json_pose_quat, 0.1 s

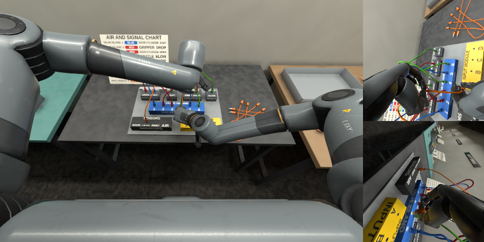R 535 -14 126, 70 -17 -70, 29 96 6, 4, tips 14 39 123, 25 64 125, 6 56 124, -13 54 121. L 575 -3 284, 9 46 -88, -84 51 18, 0, tips 18 -38 108, 24 -52 109, 6 -45 63, -14 -43 56. Base. Head 0 57. Camera 120 0 714, 54 0 -84, 0 -100 0
{"right": {"position": [0.535, -0.014, 0.126], "rotation": [0.388, 0.146, 0.909, -0.030], "gripper": 0.004, "thumb": [0.014, 0.039, 0.123], "index": [0.025, 0.064, 0.125], "middle": [0.006, 0.056, 0.124], "ring": [-0.013, 0.054, 0.121]}, "left": {"position": [0.575, -0.003, 0.284], "rotation": [0.154, -0.461, 0.854, 0.187], "gripper": 0.000, "thumb": [0.018, -0.038, 0.108], "index": [0.024, -0.052, 0.109], "middle": [0.006, -0.045, 0.063], "ring": [-0.014, -0.043, 0.056]}, "base": [0.000, 0.000, 0.000], "head": [-0.001, 0.999]}

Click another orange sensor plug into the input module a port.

{"right": {"gripper": 0.006, "thumb": [0.014, 0.038, 0.123], "index": [0.025, 0.066, 0.125], "middle": [0.006, 0.058, 0.124], "ring": [-0.013, 0.057, 0.121]}, "left": {"position": [0.575, -0.003, 0.285], "gripper": 0.001, "thumb": [0.018, -0.044, 0.105], "index": [0.024, -0.047, 0.106], "ring": [-0.013, -0.043, 0.056]}}
